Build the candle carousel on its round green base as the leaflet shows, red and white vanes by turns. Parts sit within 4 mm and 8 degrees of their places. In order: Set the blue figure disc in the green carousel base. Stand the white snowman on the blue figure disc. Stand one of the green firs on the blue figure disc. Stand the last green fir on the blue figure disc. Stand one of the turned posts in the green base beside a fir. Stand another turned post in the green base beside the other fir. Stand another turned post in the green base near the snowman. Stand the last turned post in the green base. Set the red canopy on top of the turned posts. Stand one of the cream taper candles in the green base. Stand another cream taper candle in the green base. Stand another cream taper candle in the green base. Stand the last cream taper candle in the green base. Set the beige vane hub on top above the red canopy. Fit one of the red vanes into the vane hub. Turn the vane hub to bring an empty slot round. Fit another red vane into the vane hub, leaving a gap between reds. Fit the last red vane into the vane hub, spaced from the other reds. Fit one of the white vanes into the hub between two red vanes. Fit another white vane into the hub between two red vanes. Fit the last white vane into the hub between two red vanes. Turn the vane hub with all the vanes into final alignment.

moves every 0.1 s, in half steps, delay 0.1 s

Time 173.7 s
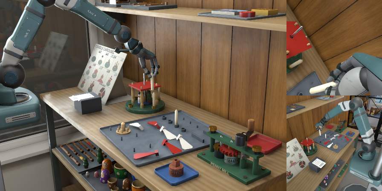C518 R502601646521597484575494566006t515537624i523559625m506557625e401506601

R402492587501478502500
R403492590501478502500
R412494598501476502500
R427494606501476502500
R459494614501480502500
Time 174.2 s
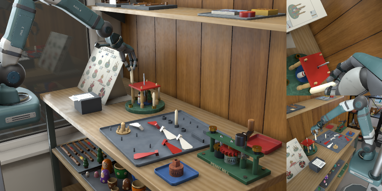C518 R479598668523597489560495580006t515537624i523559625m506557625e391503604

R492498618501484502500
R527514615501488502500
R549534606
R549568585502496499500
R537596564
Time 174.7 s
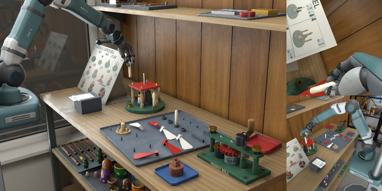C518 R483602696522597492551496586006t515537624i523559625m506557625e403514620

R523612539
R514612523502500499500
R507590508
R503560501
R500528500
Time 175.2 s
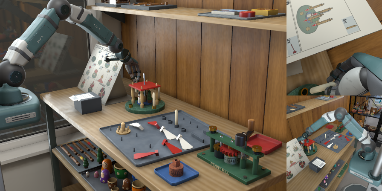C518 R487627703522597492550495587006t515537624i523559625m506557625e413526630

R500510500
hold
hold
R497506499503502501500
R497512497503506503500
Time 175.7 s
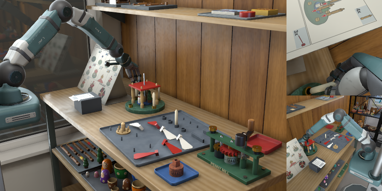C518 R487629703522597493550495586006t515537624i523559625m506557625e413527631

R499514498
R504512499501502502500
hold
R502504499
hold
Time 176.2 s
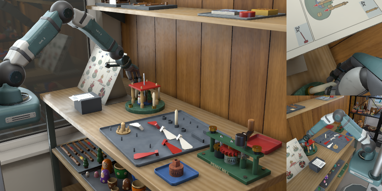C518 R487632703521598494552495585006t515537624i523559625m506557625e414528631

R500502500
R500502500t501512495i499492497m500494497
R500508500t501515495i499491497m500493497
R500516500
R499520498t501515495
R497520499
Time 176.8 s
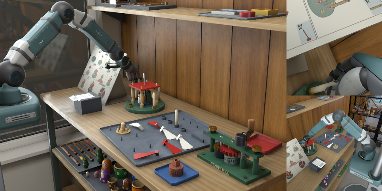C518 R487634703521598494552495585005t515537624i524558625m506557625e415529632

hold
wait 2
R500506500t502511496i498494498m500495498
R500502500t501504499i499498499m500498499
R502498499t500499500i500501500m500501500
R502494499t500497500i500503500m500503500
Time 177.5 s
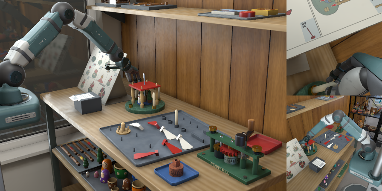C518 R487634703521598494552495585006t515537624i524558625m507557625e414529632

R502480499t500495500i500505500m500505500
R500460500t500494500i500506500m500507500
R499436496i500503500m500505500
R498420486499500498500t501496500i500502500m500504500
R494420462499498496500
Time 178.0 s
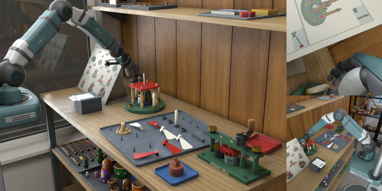C518 R487625703521598494552494585019t514530624i524564625m507564625e411523628

R488434432498498492500m500501500
R492468404496498487500
R502496382494500483500
R522514375493500479500
R545518378491502478500
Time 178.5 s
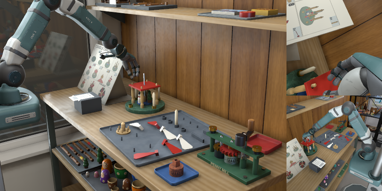C518 R486614680532594491551491586022t515528624i524565625m507565625e404511614

R562520385489504478500
R574518390489506478500
R578518391487506479500
R581518392484506478500
R581518394484506478500
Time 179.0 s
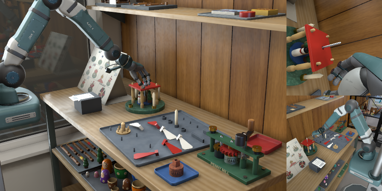C518 R503619652549585481552489585022t515528624i524565625m507565625e411513607

R581518394484506478500
R581518394483506480500
R580520396481506481500
R575522402481506481500
R566524413484504484500
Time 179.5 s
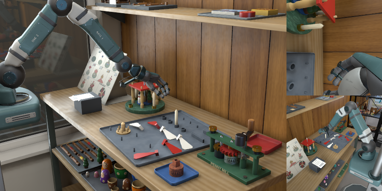C518 R525623625562571466555493584022t515528624i524565625m507565625e423521600

R544528442488504489500
R522530470
R505520490
R501508497
hold
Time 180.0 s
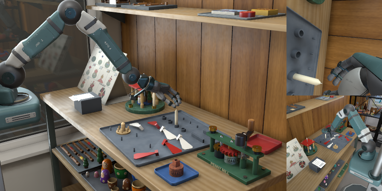C518 R533629614565564460556495583022t515528624i524565625m507565625e429526598

hold
R496518501
R494536502
R497546503
R499542503
